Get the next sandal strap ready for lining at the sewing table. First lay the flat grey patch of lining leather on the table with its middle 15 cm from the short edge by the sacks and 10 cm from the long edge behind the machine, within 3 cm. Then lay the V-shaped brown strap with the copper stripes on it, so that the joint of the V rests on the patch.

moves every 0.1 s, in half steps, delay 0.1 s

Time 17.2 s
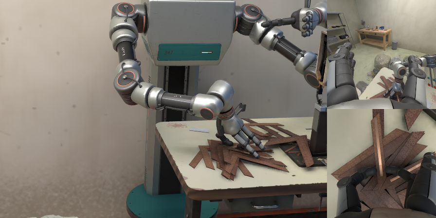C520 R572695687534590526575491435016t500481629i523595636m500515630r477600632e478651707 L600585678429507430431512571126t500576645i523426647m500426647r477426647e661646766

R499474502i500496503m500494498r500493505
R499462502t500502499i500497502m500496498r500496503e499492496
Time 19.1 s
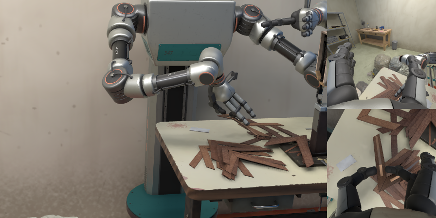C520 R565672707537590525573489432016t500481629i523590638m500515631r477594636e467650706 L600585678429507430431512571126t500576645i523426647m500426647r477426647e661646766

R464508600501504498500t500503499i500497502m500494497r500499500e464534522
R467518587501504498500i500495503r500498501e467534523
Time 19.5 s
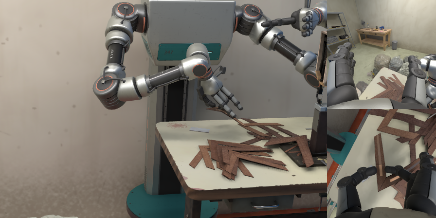C520 R557674728540589523569487429016t500481629i523588640m500514630r477590639e459658711 L600585678429507430431512571126t500576645i523426647m500426647r477426647e661646766

R473560524t500502499i500497501m500496498r500503498
R476562511i500502499m500497498r500504497
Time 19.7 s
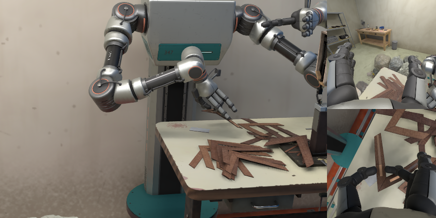C520 R554680734541588522568487428016t500481629i523584642m500514630r477590640e454662714 L600585678429507430431512571126t500576645i523426647m500426647r477426647e661646766

R481558505i500506497
R486546504i500506497r500503497
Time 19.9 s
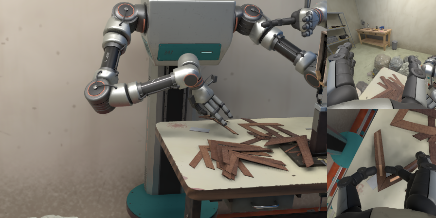C520 R551687735541588523568487428016t500481629i523583642m500514630r477591638e450664717 L600585678429507430431512571126t500576645i523426647m500426647r477426647e661646766

R492532500
R494524500i500503498r500499500
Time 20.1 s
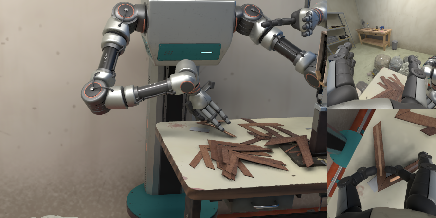C520 R550692736541588523568487428016t500481629i523587640m500514630r477593637e447666719 L600585678429507430431512571126t500576645i523426647m500426647r477426647e661646766

R496520499r500497502
R498512501
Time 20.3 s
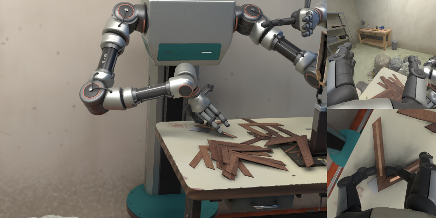C520 R549695736541588523569487428016t500481629i523589640m500514630r477593636e446667720 L600585678429507430431512571126t500576645i523426647m500426647r477426647e661646766

hold
hold
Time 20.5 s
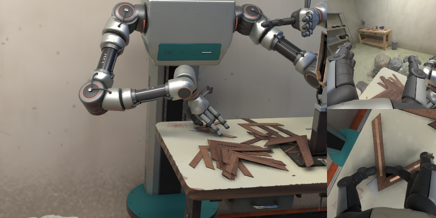C520 R549696736541588523569487428016t500481629i523590639m500514630r477592638e445667721 L600585678429507430431512571126t500576645i523426647m500426647r477426647e661646766

hold
Rt500501499m500498499r500499500
R502496499t500501500m500499500r500501500
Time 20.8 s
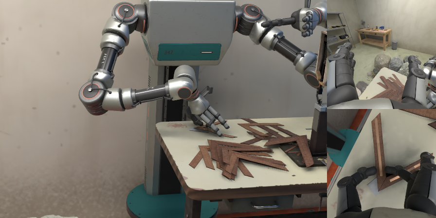C520 R549696736541588523568487428016t500481629i523590639m500514630r477591638e445667721 L600585678429507430431512571126t500576645i523426647m500426647r477426647e661646766

R502490499t500499500m500501500r500501500
R500484500t500498500m500502500r500500501e504500499
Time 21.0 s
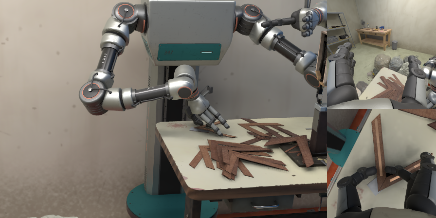C520 R549696736541588523568487428016t500481629i523590639m500515631r477593637e445667721 L600585678429507430431512571126t500576645i523426647m500426647r477426647e661646766

R498466499t500497500m500503500r500499500e504494493
R492450492t500495500i500503498m500506500r500503497e504484482
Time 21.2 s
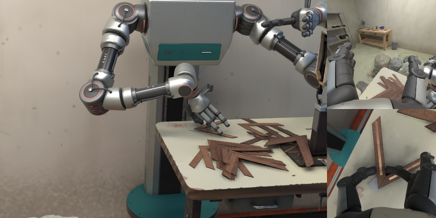C520 R549693736541588523568487428018t500480629i523590639m500515630r477593637e446667720 L600585678429507430431512571126t500576645i523426647m500426647r477426647e661646766

R475442476t500491500i500507495m500511500
R456442460t500489500i500509493m500514500r500507495
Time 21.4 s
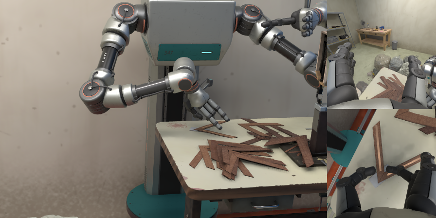C520 R547687734541588523568487428024t500477629i523591638m500519631r477590639e446665719 L600585678429507430431512571126t500576645i523426647m500426647r477426647e661646766

R444440446i500509493
R440438444r500512490
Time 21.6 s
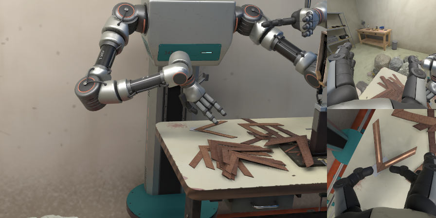C520 R542681729541588523568487428038t500472629i523597634m500527631r477593637e443662716 L600585678429507430431512571126t500576645i523426647m500426647r477426647e661646766

R444442444i500504497r500508493
R450450451i500502498r500504497
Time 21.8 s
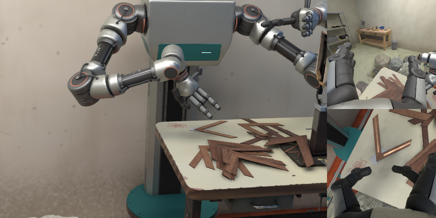C520 R535674723541588523568487428045t500468629i523601631m500531631r477598633e437657715 L600585678429507430431512571126t500576645i523426647m500426647r477426647e661646766

R461462463r500504496
R475476476
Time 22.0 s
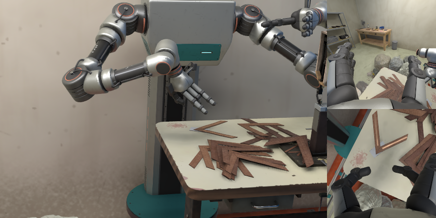C520 R530668718541588523568487428046t500467629i523602630m500531631r477600632e432653714 L600585678429507430431512571126t500576645i523426647m500426647r477426647e661646766

R489488489r500503498
hold
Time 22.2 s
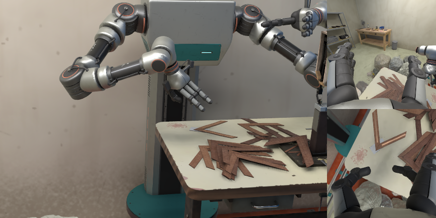C520 R528666716541588523568487428046t500467629i523599632m500531631r477602630e430650714 L600585678429507430431512571126t500576645i523426647m500426647r477426647e661646766

Ri500503498
hold
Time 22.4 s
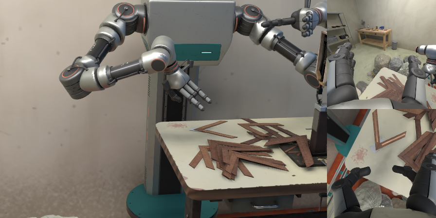C520 R528666716541588523568487428046t500467629i523599633m500531631r477603629e430650714 L600585678429507430431512571126t500576645i523426647m500426647r477426647e661646766

Ri500504496
hold
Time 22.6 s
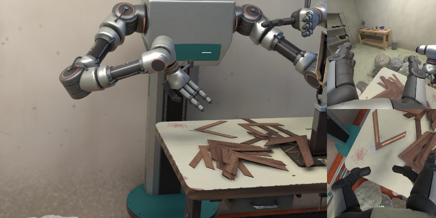C520 R528666716541588523568487428046t500467629i523601631m500531631r477602630e430650714 L600585678429507430431512571126t500576645i523426647m500426647r477426647e661646766

hold
Ri500501499
